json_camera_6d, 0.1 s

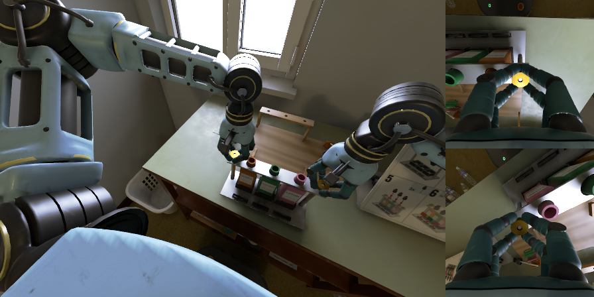R 255 91 383, 0 64 77, -58 -63 52, 6, tips 19 -12 131, 19 11 131, -19 10 131, -19 -10 131. L 36 16 443, 0 64 77, -91 -33 27, 0, tips 19 9 131, 19 -7 131, -19 -10 131, -19 14 131. Base. Camera 508, 0 -64 -77
{"right": {"position": [0.255, 0.091, 0.383], "rotation": [-0.812, 0.448, -0.374, -0.583, -0.626, 0.518], "gripper": 0.006, "thumb": [0.019, -0.012, 0.131], "index": [0.019, 0.011, 0.131], "middle": [-0.019, 0.010, 0.131], "ring": [-0.019, -0.010, 0.131]}, "left": {"position": [0.036, 0.016, 0.443], "rotation": [-0.423, 0.696, -0.581, -0.906, -0.325, 0.270], "gripper": 0.000, "thumb": [0.019, 0.009, 0.131], "index": [0.019, -0.007, 0.131], "middle": [-0.019, -0.010, 0.131], "ring": [-0.019, 0.014, 0.131]}, "base": [0.000, 0.000, 0.000]}

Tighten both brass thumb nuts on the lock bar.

{"right": {"position": [0.256, 0.091, 0.384], "rotation": [-0.869, 0.380, -0.318, -0.495, -0.669, 0.555], "gripper": 0.000, "thumb": [0.019, -0.005, 0.128], "index": [0.019, 0.000, 0.127], "middle": [-0.019, 0.000, 0.127], "ring": [-0.019, -0.001, 0.127]}, "left": {"position": [0.036, 0.016, 0.444], "rotation": [-0.515, 0.657, -0.550, -0.857, -0.396, 0.329], "gripper": 0.000, "thumb": [0.019, 0.003, 0.128], "index": [0.019, 0.000, 0.128], "middle": [-0.019, 0.002, 0.126], "ring": [-0.019, 0.004, 0.128]}, "base": [0.000, 0.000, 0.000]}
